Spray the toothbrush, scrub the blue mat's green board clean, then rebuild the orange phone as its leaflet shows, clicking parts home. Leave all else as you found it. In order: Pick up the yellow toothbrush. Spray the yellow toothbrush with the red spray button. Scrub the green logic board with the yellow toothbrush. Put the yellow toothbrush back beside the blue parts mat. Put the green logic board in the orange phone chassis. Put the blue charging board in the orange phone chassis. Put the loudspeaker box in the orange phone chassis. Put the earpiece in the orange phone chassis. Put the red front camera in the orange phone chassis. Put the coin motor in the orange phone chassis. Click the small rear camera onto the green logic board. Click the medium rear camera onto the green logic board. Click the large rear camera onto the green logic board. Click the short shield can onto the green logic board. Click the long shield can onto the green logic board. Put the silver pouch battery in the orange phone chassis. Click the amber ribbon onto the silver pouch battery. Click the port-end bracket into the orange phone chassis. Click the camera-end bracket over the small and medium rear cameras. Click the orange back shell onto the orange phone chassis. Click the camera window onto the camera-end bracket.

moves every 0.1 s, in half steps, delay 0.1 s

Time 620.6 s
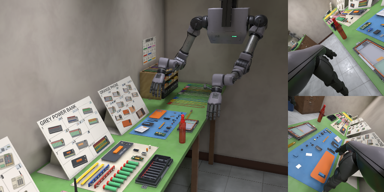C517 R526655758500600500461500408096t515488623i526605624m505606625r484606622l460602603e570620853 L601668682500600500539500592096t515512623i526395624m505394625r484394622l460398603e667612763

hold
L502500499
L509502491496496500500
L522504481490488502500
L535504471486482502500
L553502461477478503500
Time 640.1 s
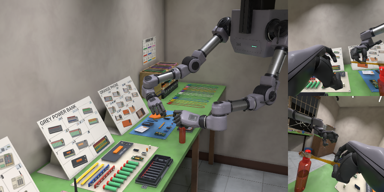C517 R526654636540581456497453412000t515535609i521554610m505545562r488543556l472540551e572595709 L542647602449559563578563504018t515477608i523431609m505457575r489460566l473462560e651616612

R512498492501512478500 L516490521537494505500t500499500i500502500
R512496492498510477500 L516492521536492506500
R509496491499510478500 L516490521536492506500t500498500
R510496493501510478500 L517492523538492507500t500500499i500502499l500500499
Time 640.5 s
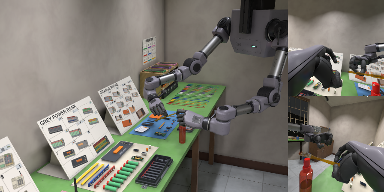C517 R529653634549573453483455412000t515535609i521554610m505545562r488543556l472540551e574598709 L545644607443539573575562525015t516475609i523434609m505457575r489460566l473462560e657619614

R512496492501510478500 L517490523538492507500t500496498i499505498m500500498r500500498l500500498
R510496493500510476500 L516490521536492506500t500501500i500500501m500499500r500500499l500500499
R509496491498510477500 L517490523536494506500t500499501i500498501r500500501l500500501
R508496494500510476500 L517492523537492505500m500500501r500500501l500500501
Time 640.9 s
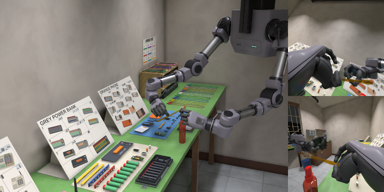C517 R532652632557564449469460414000t515535609i521554610m505545562r488543556l472540551e576600710 L548641612438516577570555545012t516474608i522436609m505456574r489460565l473462559e663622618

R510494493500510476500 L517492523537492505500
R510494493501508478500 L517492523536492506500
R508494492499508478500 L516490526536492508500
R506494495498508477500 L516490526538492507500
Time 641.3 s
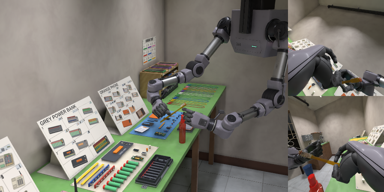C517 R534650631564554446457466416000t515535609i521554610m505545562r488543556l472540551e578603711 L552638617433493574565543563013t516473609i523434610m505457575r489460566l473462559e668625624

R509494496500508476500 L516490526537492505500
R508492494500508476500 L512488527536492506500
R506494495499508478500 L509488529533494505500
R505496498499506483500 L498488529524496505500
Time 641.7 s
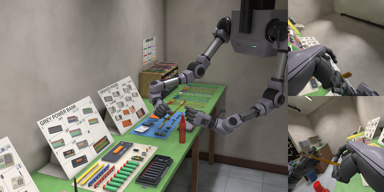C517 R536648629569542441447475419000t515535609i521554610m505545562r488543556l472540551e580605712 L554635622430471565559527576013t516473609i523434610m505457575r489460566l473462559e672627632

R504496498499504487500 L487486525514498502500
R501498497499502492500 L484488518
L488492512
R502500499 L494498505
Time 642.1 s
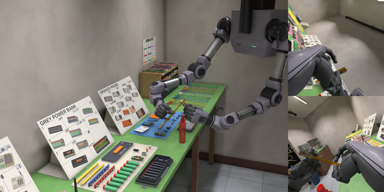C517 R537647629571536439443479421000t515535609i521554610m505545562r488543556l472540551e582606712 L552632627429464561558521579013t516473609i523434610m505457575r489460566l473462559e671627639

hold
hold
hold
L497500499499504503500
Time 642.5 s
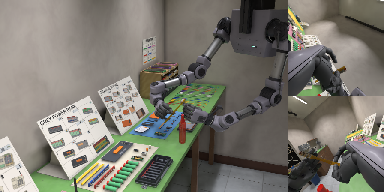C517 R537647629571536439443479421000t515535609i521554610m505545562r488543556l472540551e582606712 L552632627429464561558521579013t516473609i523434610m505457575r489460566l473462559e671627639

L497500499495510504500
L494498496492518508500
L492500497489524509500
L489500496490526511500
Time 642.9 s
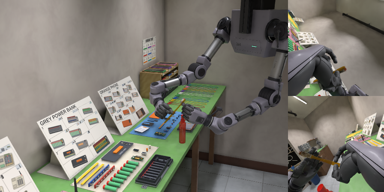C517 R537647629571536439443479421000t515535609i521554610m505545562r488543556l472540551e582606712 L551632627437464569564526572013t516473609i523434610m505457575r489460566l473462559e668626636

L490500498490526511500
L490498502489524509500
L489496509490520507500
L488492516494514505500
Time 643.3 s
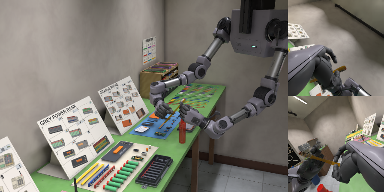C517 R537647629571536439443478421000t515535609i521554610m505545562r488543556l472540551e582606712 L550632628453466581573537558013t516473609i523434610m505457575r489460566l473462559e658623627

L488492518
L493494514
L497498508
hold
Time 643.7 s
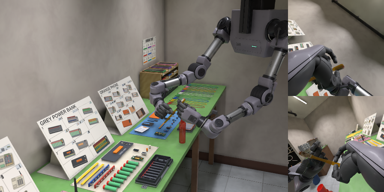C517 R537647629571536439443479421000t515535609i521554610m505545562r488543556l472540551e582606712 L548630631457466584575539554013t516473609i523434610m505457575r489460566l473462559e653622627

L498500501
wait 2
Lt500497500i500502500
Lt500494500i500505500
hold
Li500505500
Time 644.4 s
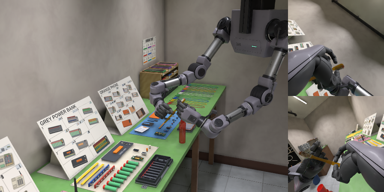C517 R537647629571536439443479421000t515535609i521554610m505545562r488543556l472540551e582606712 L548630632457467584575539554009t516470609i522436610m505457575r489460566l473462559e653622627

Li500505500
Lt500499500i500505500
Lt500498500i500505500
Lt500501500i500505500
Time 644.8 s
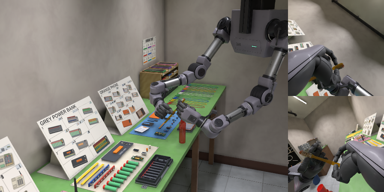C517 R537647629571536439443479421000t515535608i522554610m505545562r488543556l472540551e582606712 L548630632457467584575539554003t516467609i522443610m505457575r489460566l473462559e653622627

Lt500498498i500502498
Lt501492496i500506496m500500497r500500498l500500498
Lt502486493i500509493r500500497
Lt502487494i499510494m500500497r500500497l500500497
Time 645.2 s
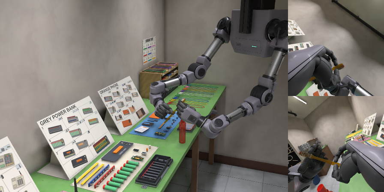C517 R537647629571536439443479421000t515535608i521554610m505545562r488543556l472540551e582606712 L548630632457467584575539554001t515467608i522445609m505457574r489460566l473462559e653622627

Lt502487494i499512493m500500497r500500497
Lm500500497r500500497l500500498
Lm500500497r500500497l500500498
Lm500500497r500500497l500500498
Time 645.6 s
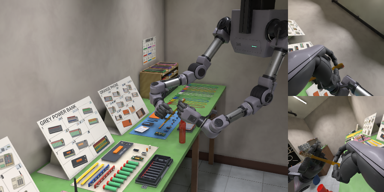C517 R537647629571536439443479421000t515535608i521554609m505545562r488543556l472540551e582606712 L548630632457467584575539554000t515466608i522445609m505456570r489460562l473462556e653622627

hold
Rt502507496i500497499 Lm500500497r500499497l500499498
Rt501502499i500499500
Rt500499500i500501500 Lm500500497l500499498
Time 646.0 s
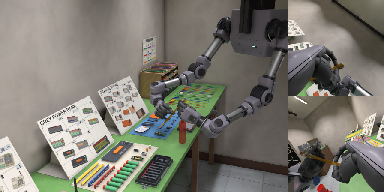C517 R537647629571536439443479421000t515535608i521554610m505545562r488543556l472540551e582606712 L548630632457467584575539554000t515466608i522445609m505456566r488460558l473462554e653622627

Lm500499498r500499499
Rt500499500i500501500
Rt500498500i500501500 Lm500499499r500498499l500499499
Rt500496500i500503500
Rt500494500i501508500m500499503r500499503l500499502
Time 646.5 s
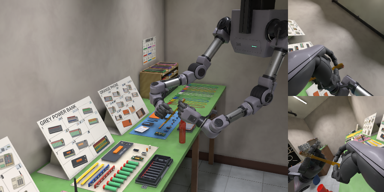C517 R537647629571536439443479421002t515534609i522556610m505545562r488543556l472540551e582606712 L548630632457467584575539554000t515466608i522445609m505455563r488458556l472461552e653622627

Rm500498507r500498506l500499504
Rt500498500m500498507r500498507l500499505
Rm500499507r500499505l500499505
Rm500500505r500499504l500499504
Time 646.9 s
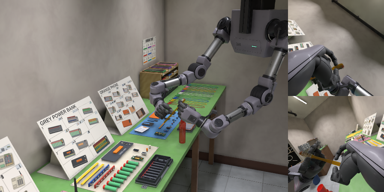C517 R537647629571536439443479421010t515528609i522563610m505543569r489541562l473539554e582606712 L548630632457467584575539554000t515466608i522445609m505455563r488457555l472460551e653622627

Rl500499503
Rl500499502
Rm500500501
hold
hold
